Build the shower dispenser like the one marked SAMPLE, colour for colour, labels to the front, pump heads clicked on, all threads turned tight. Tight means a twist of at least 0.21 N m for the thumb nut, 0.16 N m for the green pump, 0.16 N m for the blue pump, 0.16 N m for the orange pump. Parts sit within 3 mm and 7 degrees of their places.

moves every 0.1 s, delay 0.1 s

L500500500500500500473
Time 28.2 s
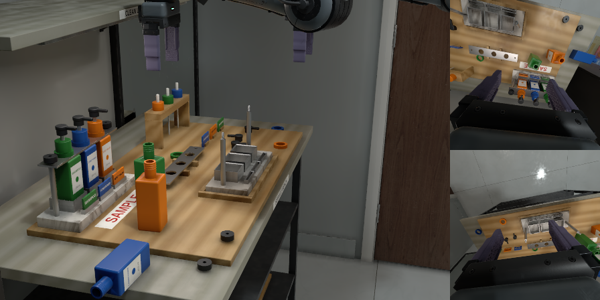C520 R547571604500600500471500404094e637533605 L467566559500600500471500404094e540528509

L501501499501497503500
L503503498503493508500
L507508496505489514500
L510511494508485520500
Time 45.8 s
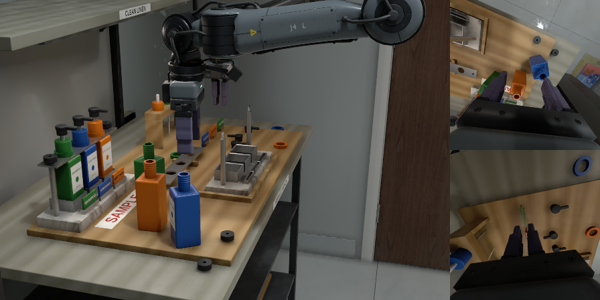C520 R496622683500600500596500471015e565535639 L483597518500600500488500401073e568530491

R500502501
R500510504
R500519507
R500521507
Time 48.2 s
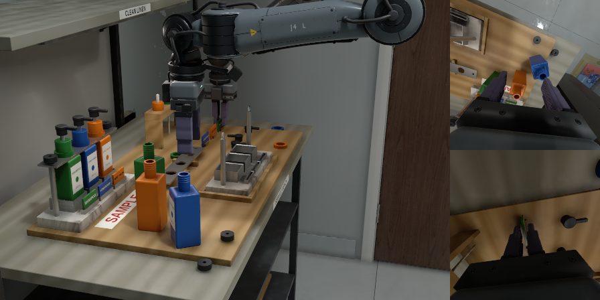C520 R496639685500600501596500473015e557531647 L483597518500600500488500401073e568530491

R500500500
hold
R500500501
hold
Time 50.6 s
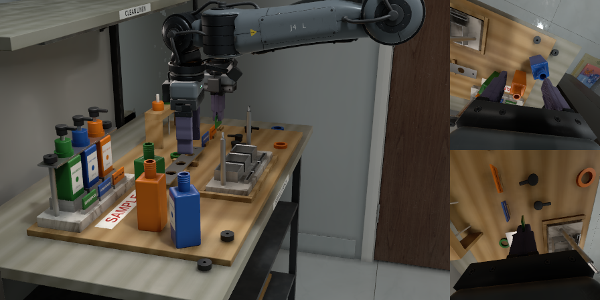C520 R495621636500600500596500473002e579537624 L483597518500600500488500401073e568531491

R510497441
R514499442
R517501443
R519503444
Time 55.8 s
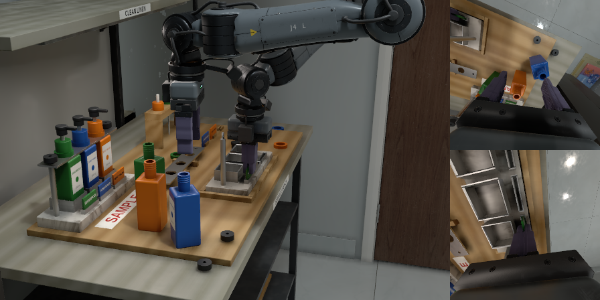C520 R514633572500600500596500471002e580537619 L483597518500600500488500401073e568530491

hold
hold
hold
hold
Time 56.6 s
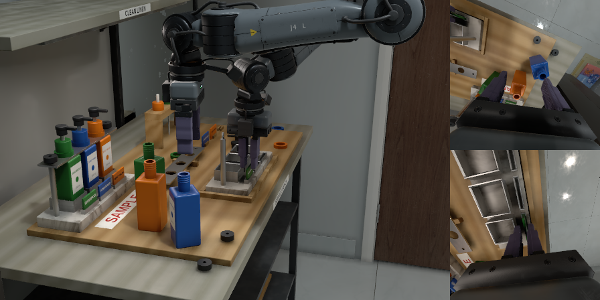C520 R514628572500600500596500471014e580537620 L483597518500600500488500401073e568530491

R483491548
R479498556
R479503557
R478505558
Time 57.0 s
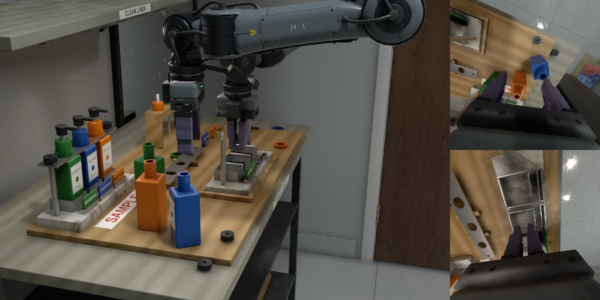C520 R506625593500600500596500471014e584536624 L483597518500600500488500401073e568530491

R479504558
R478504558
R478504557
R478504557
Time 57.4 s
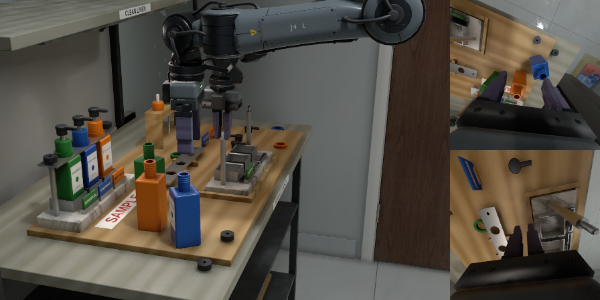C520 R497627618500600500596500471014e581537625 L483597518500600500488500401073e568530491

R479504558
R480504556e473499511
R482505548
R488509532
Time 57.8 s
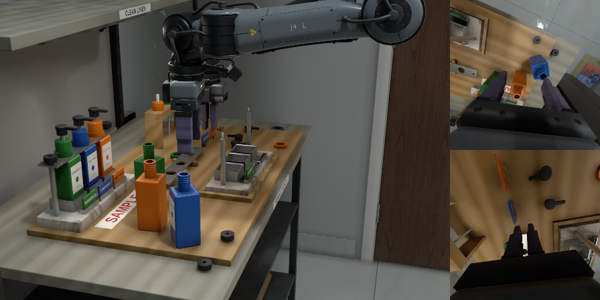C520 R488629643500600500596500471014e570537629 L483597518500600500488500401073e568530491

R494511518
R498507507
hold
hold
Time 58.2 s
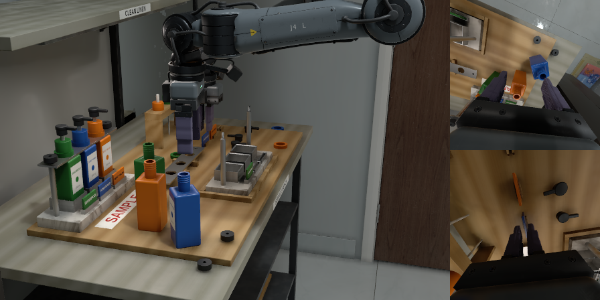C520 R485632650500600500596500471014e563536633 L483597518500600500488500401073e568530491

R500508499
R500516499500501500500
R499516499
R499513500
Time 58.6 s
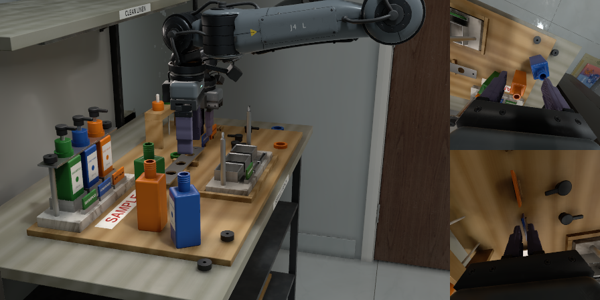C520 R485636650500600500596500471014e561536634 L483597518500600500488500401073e568530491

R499507500
hold
hold
R501500500500500500485
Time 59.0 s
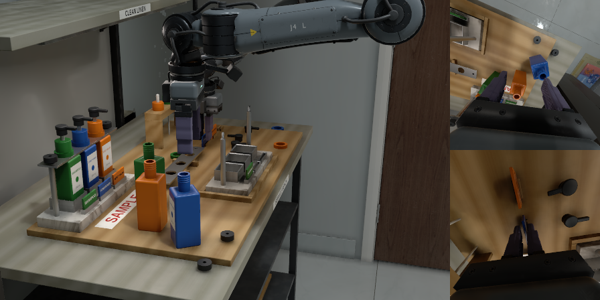C520 R485639650500600500596500471014e559535634 L483597518500600500488500401073e568530491

hold
R500500500
hold
hold
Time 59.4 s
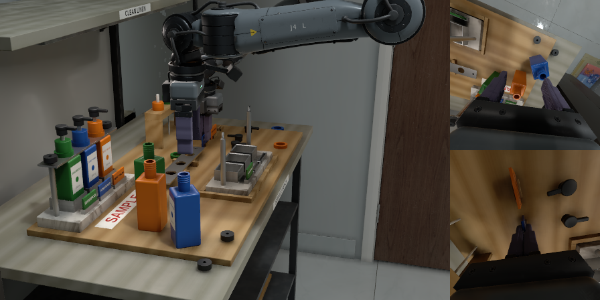C520 R485639650500600500596500471003e559535634 L483597518500600500488500401073e568530491

hold
R500497499
R500485498
R503473493
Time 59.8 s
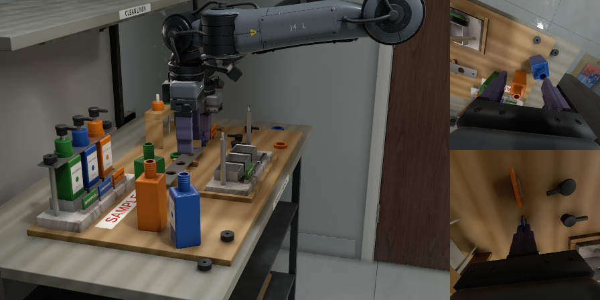C520 R485637649500600500596500471002e559535634 L483597518500600500488500401073e568530491

R514470477
R524473458
R530479447
R531483444
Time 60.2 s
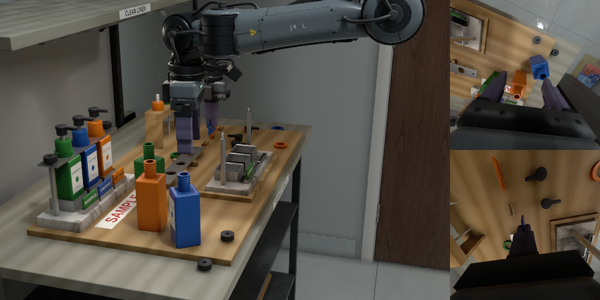C520 R492625637500600500596500471002e573537628 L483597518500600500488500401073e568530491

R531487444
R532492443
R532498443
R531503443
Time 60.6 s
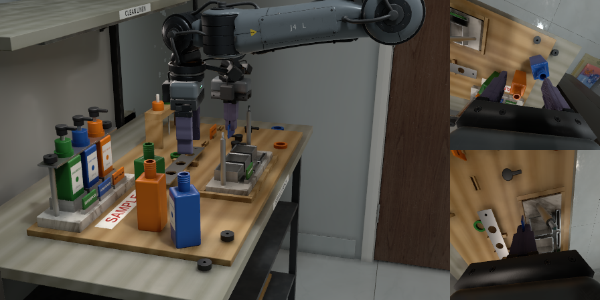C520 R506620612500600501596500470002e588536625 L483597518500600500488500401073e568530491

R530507445499499500500e508497507
R528512449e502499504
R519519467e496502500
R507522487e493503496
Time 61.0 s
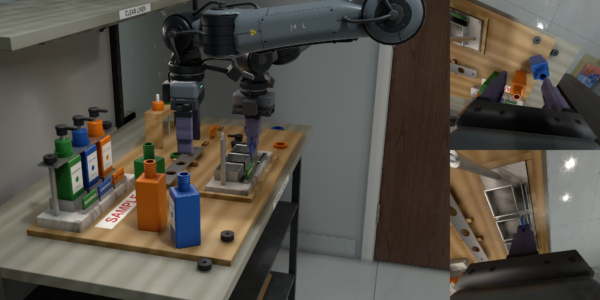C520 R518624589500600500596500471002e592534629 L483597518500600500488500401073e568530491

R501514497
hold
hold
hold
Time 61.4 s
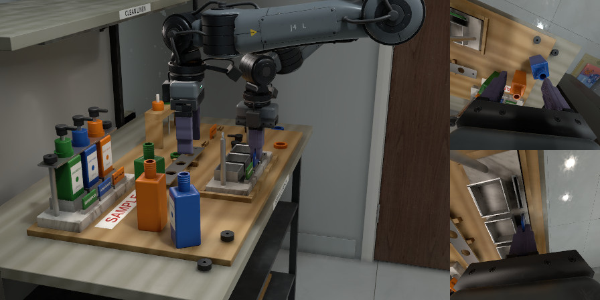C520 R519629587500600500596500471002e590535628 L483597518500600500488500401073e568531491

hold
R500501500
R500503500
R500504500
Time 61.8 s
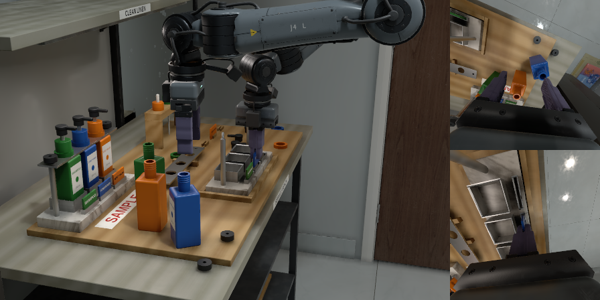C520 R519630588500600500596500471002e590535628 L483597518500600500488500401073e568531491

R500504500
R500504500
R500505500
R500505500
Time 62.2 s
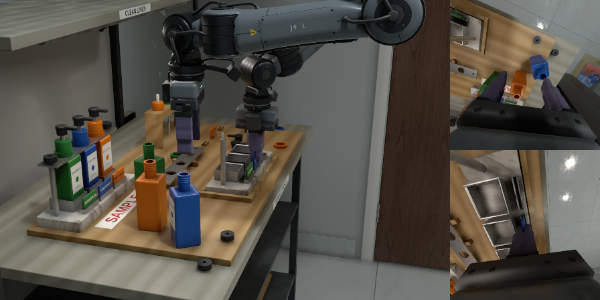C520 R519631588500600500596500471002e590535627 L483597518500600500488500401073e568531491

R500505500
hold
hold
R500501501500500500512
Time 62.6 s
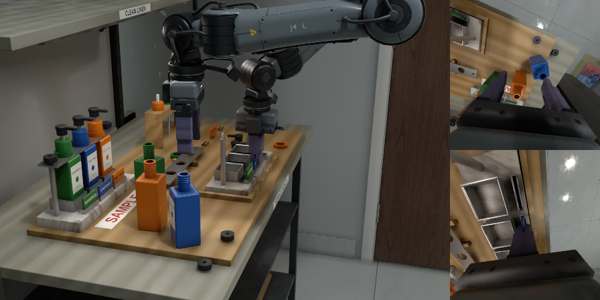C520 R519633587500600500596500471002e589535627 L483597518500600500488500401073e568531491

hold
hold
hold
hold
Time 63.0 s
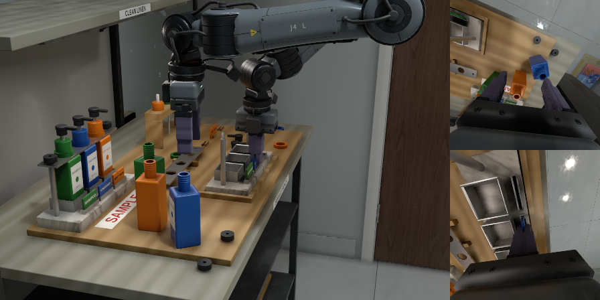C520 R519633588500600500596500471008e589535627 L483597518500600500488500401073e568531491

hold
R500497500
R499485501
R497474505
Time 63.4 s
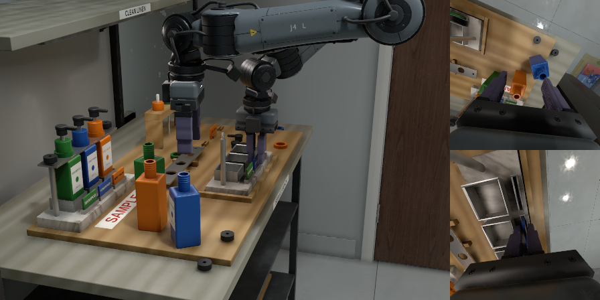C520 R519632588500600500596500471014e589535627 L483597518500600500488500401073e568531491

R485474522
R472480540
R465487550
R465492553
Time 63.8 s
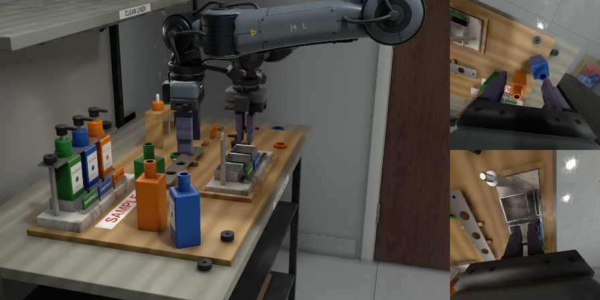C520 R511622600500600500596500471014e591535628 L483597518500600500488500401073e568531491

R468496555
R471499558
R477503560
R481506561
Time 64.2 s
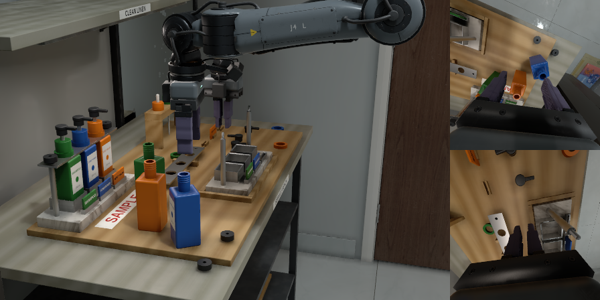C520 R497621625500600500596500471014e584537624 L483597518500600500488500401073e568531491

R487510562e477501511
R491512562e477499516
R494513561e477497522
R495513558
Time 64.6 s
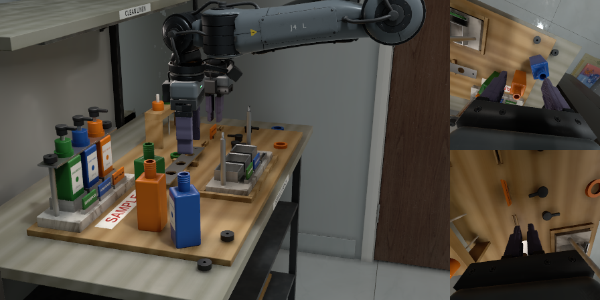C520 R492625652500600499596500471014e573537629 L483597518500600500488500401073e568531491

R497515542
R498515524
R499510509
R500503503
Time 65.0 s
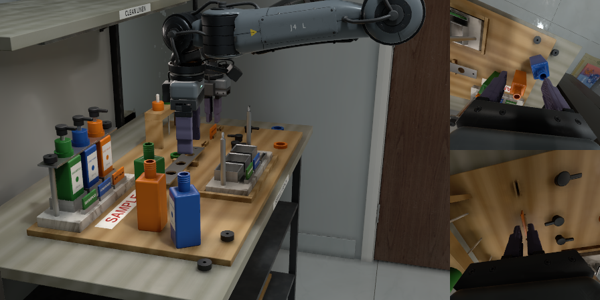C520 R491631668500600500596500471014e564535638 L483597518500600500488500401073e568530491

hold
hold
R500508499
R500516499500499500500
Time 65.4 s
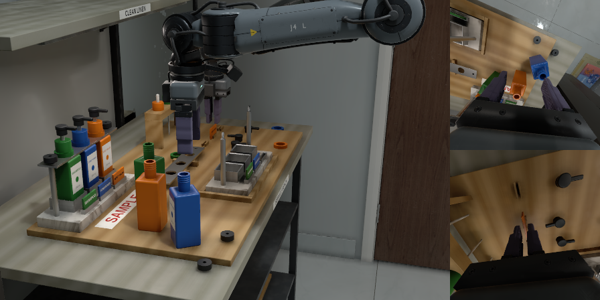C520 R491632668500600500596500471014e564535639 L483597518500600500488500401073e568530491

R500517500
R499513500500499500500
R500507499
hold
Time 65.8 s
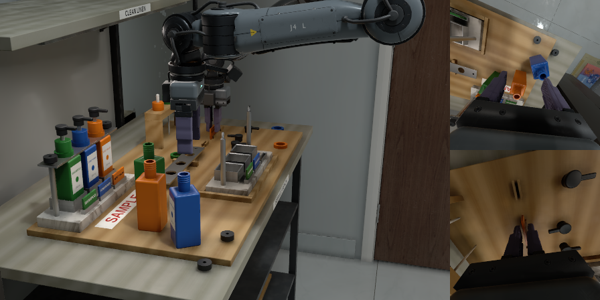C520 R491639668500600500596500473014e560534641 L483597518500600500488500401073e568530491

hold
hold
R500500500500500500485
hold
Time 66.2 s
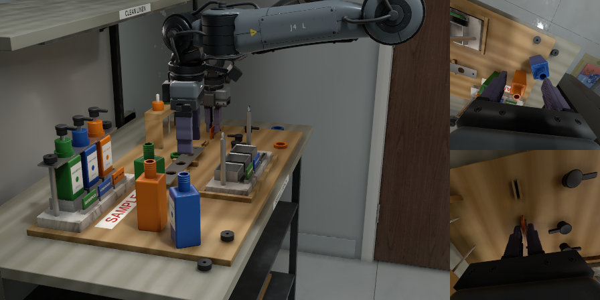C520 R491639668500600500596500473014e560534641 L483597518500600500488500401073e568530491

hold
hold
hold
R500500500
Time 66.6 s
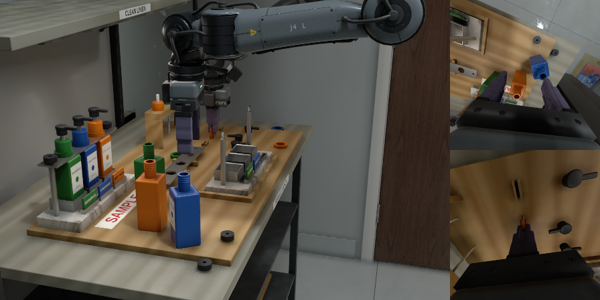C520 R491639668500600500596500473003e560534641 L483597518500600500488500401073e568530491

R500498500
R501486499
R506475495
R522476482
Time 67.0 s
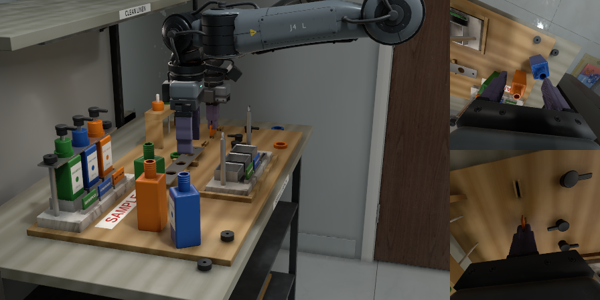C520 R491634667500600500596500473002e561534640 L483597518500600500488500401073e568531491

R538483469500500500500e551506473
R548490461e556502471
R549494459e555496475
R548494459
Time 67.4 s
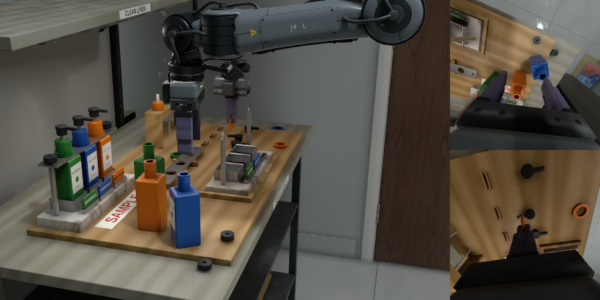C520 R508627654500600500596500473002e581536630 L483597518500600500488500401073e568531491

R547495458500501500500
R543495455
R535494451
R519494445
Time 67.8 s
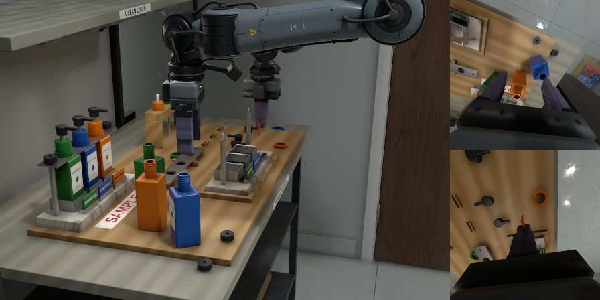C520 R528624632500600501596500472002e608529625 L483597518500600500488500401073e568530491

R503495442
R489499443
R482503449499501500500e478511500
R485512467e479510494
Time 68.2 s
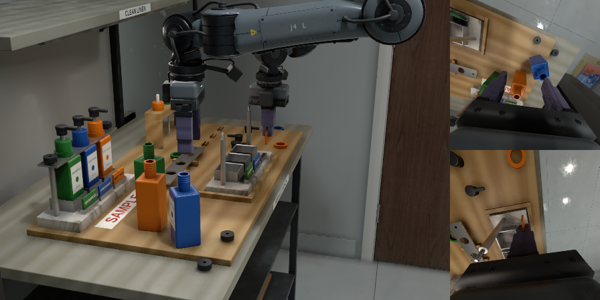C520 R527624610500600501596500472002e608529628 L483597518500600500488500401073e568530491

R494519485e485507494
R499514497e493503497
Re498501499
hold
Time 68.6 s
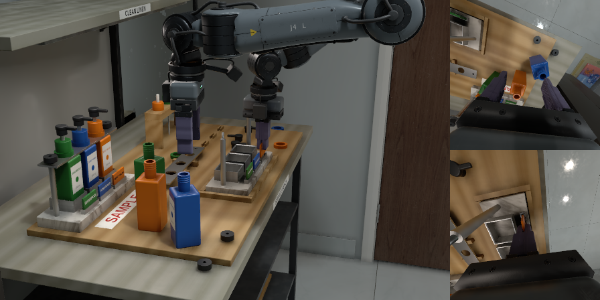C520 R524629604500600500596500471002e601532626 L483597518500600500488500401073e568530491

hold
hold
R500501500
R500503500
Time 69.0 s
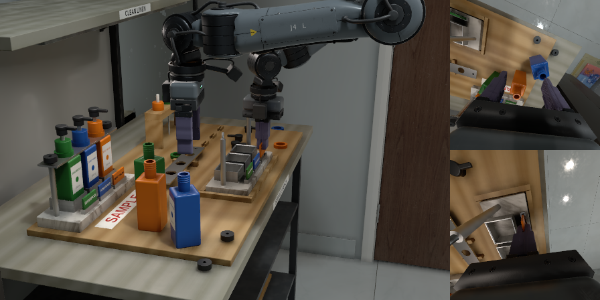C520 R524629604500600500596500471002e601532627 L483597518500600500488500401073e568530491

R500504500
R500505500
R500505500
R500505500
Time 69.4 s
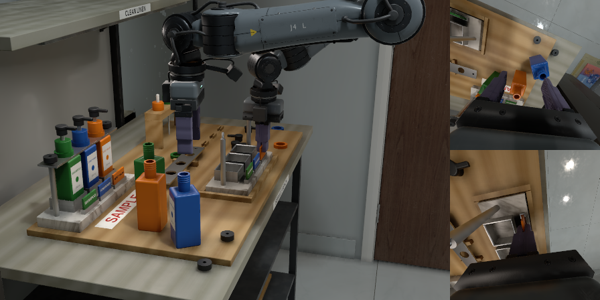C520 R524631604500600500596500471002e600532626 L483597518500600500488500401073e568530491

R500505500
R500504500
hold
hold
